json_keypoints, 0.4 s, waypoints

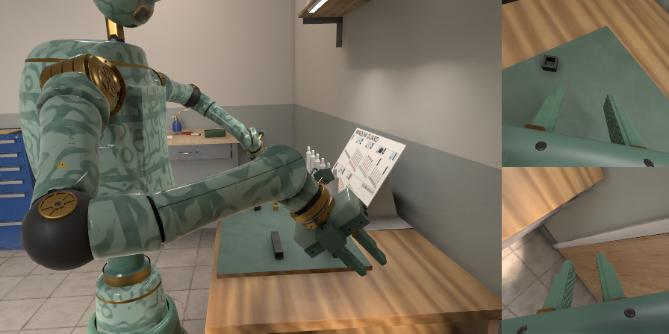R 524 -388 169, 68 1 -73, 70 -32 65, 28. L 464 587 96, 48 52 -71, 73 -68 -1, 49. Base. Camera 319 -891 455, 4 97 -23, 100 -5 -3
{"right": {"points": [442.3, -389.0, 256.3, 507.4, -380.6, 153.1, 540.8, -395.8, 184.0]}, "left": {"points": [406.6, 525.4, 180.9, 489.0, 564.0, 95.3, 438.6, 611.0, 95.8]}, "base": [0.0, 0.0, 0.000]}

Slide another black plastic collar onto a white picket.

{"right": {"points": [442.6, -389.0, 256.0, 507.7, -380.6, 152.7, 541.1, -395.8, 183.7]}, "left": {"points": [403.4, 613.2, 157.8, 484.8, 659.1, 75.1, 431.1, 702.4, 75.0]}, "base": [0.0, -0.1, 0.000]}
